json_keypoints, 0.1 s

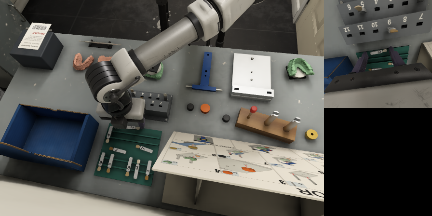R 791 -250 30, 1 -1 -100, 13 99 -1, 60. Base. Camera 1018 -112 609, -42 -7 -90, 2 100 -9
{"arm": {"points": [790.7, -249.3, 149.5, 786.0, -289.8, 29.8, 796.7, -210.6, 29.2]}, "base": [0.0, 0.0, 0.000]}

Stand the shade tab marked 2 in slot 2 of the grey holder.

{"arm": {"points": [790.7, -248.1, 156.5, 789.2, -269.9, 36.8, 793.5, -230.3, 36.2]}}
